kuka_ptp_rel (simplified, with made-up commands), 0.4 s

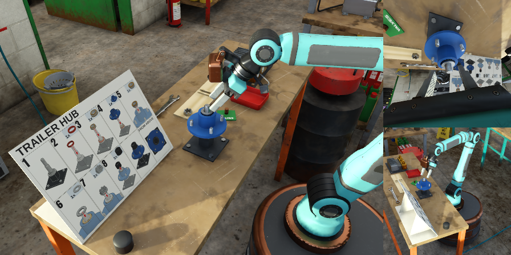R joints -43 -27 118 5 54 -9, 373 315 1046, 37 45 -81, -77 64 0, 54. Base. Camera -230 868 1644, 60 -46 -65, -61 -79 -1

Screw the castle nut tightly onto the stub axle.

PTP_REL {A1 9.19, A2 9.47, A3 -8.58, A4 7.11, A5 16.37, A6 -32.33}
